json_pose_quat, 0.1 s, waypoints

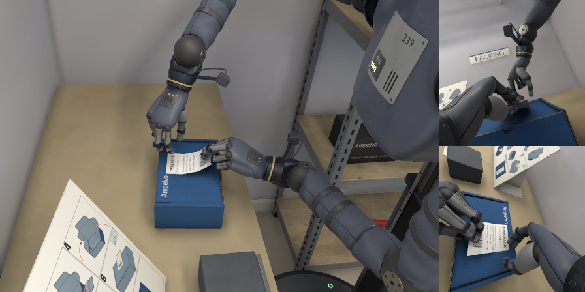R 483 -176 108, -8 -12 -99, 56 82 -14, 30, tips 15 24 124, 24 69 125, 6 69 125, -10 40 67, -21 39 60. L 399 -137 106, 79 -37 -49, -57 -12 -82, 0, tips 15 -40 124, 23 -51 125, 6 -54 125, -10 -43 56, -22 -42 51. Base. Camera 458 593 723, -9 -78 -63, -100 5 8
{"right": {"position": [0.483, -0.176, 0.108], "rotation": [0.020, -0.294, -0.953, 0.068], "gripper": 0.030, "thumb": [0.015, 0.024, 0.124], "index": [0.024, 0.069, 0.125], "middle": [0.006, 0.069, 0.125], "ring": [-0.010, 0.040, 0.067], "little": [-0.021, 0.039, 0.060]}, "left": {"position": [0.399, -0.137, 0.106], "rotation": [0.189, -0.585, 0.635, -0.468], "gripper": 0.000, "thumb": [0.015, -0.040, 0.124], "index": [0.023, -0.051, 0.125], "middle": [0.006, -0.054, 0.125], "ring": [-0.010, -0.043, 0.056], "little": [-0.022, -0.042, 0.051]}, "base": [0.000, 0.000, 0.000]}

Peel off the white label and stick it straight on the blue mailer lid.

{"right": {"position": [0.478, -0.164, 0.097], "rotation": [0.024, -0.298, -0.952, 0.065], "middle": [0.006, 0.070, 0.125], "ring": [-0.010, 0.040, 0.066], "little": [-0.020, 0.039, 0.059]}, "left": {"position": [0.399, -0.137, 0.105], "rotation": [0.188, -0.585, 0.635, -0.467], "thumb": [0.016, -0.047, 0.123], "index": [0.023, -0.046, 0.123], "middle": [0.006, -0.051, 0.124], "little": [-0.021, -0.041, 0.052]}}
